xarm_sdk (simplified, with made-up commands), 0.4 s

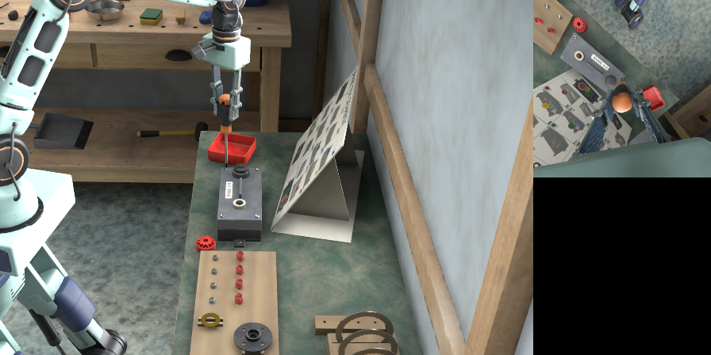R 401 394 239, -1 0 -100, -93 37 1, 32. Base. Camera 799 -1054 1051, -16 81 -56, 98 22 3
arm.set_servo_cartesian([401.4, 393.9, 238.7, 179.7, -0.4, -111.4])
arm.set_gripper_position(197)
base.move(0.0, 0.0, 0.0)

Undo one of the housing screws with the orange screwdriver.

arm.set_servo_cartesian([399.9, 392.0, 238.8, 179.6, -0.5, -111.4])
arm.set_gripper_position(0)
base.move(-0.1, -0.2, 0.0)
